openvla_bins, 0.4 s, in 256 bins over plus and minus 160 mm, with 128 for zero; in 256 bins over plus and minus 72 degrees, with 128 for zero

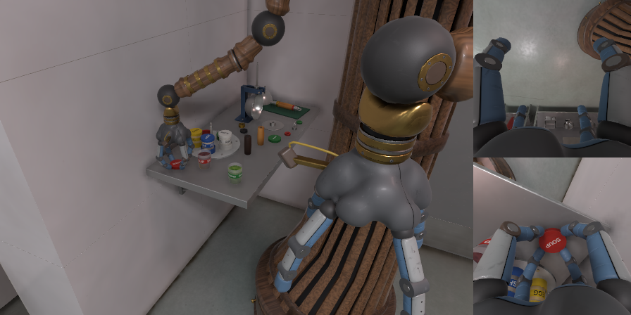R -241 18 1326, 1 85 53, -64 -40 66, 54, tips 0 -35 179, 37 0 178, 0 38 178, -37 0 178. L 167 145 469, 1 85 53, -33 -50 80, 195, tips 0 110 179, 110 0 179, 0 -110 179, -110 0 179. Base. Camera 733, -1 -85 -53

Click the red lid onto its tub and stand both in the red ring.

139 88 102 128 119 122 51 128 128 128 126 128 128 128 127 128 129 128 128 128 128 128 128 128 128 255 128 128 128 128 128 128 128 128 128 128 128 128 128 128 128
